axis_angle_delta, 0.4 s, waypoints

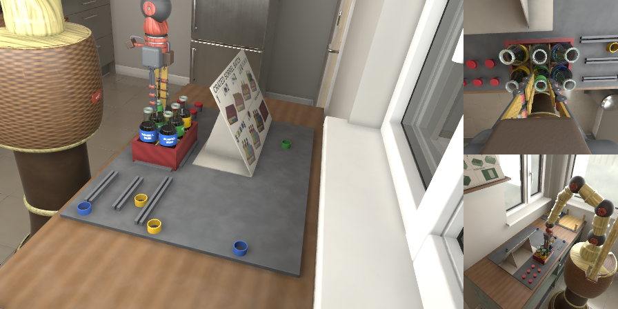R 422 -52 179, -1 0 -100, -10 -100 0, 30. Base. Camera 747 -1034 649, -7 84 -53, 99 14 9

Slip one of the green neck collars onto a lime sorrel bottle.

position: 0.0 0.0 -0.7; gripper: 2.6
base: 0.0 0.0 0.0
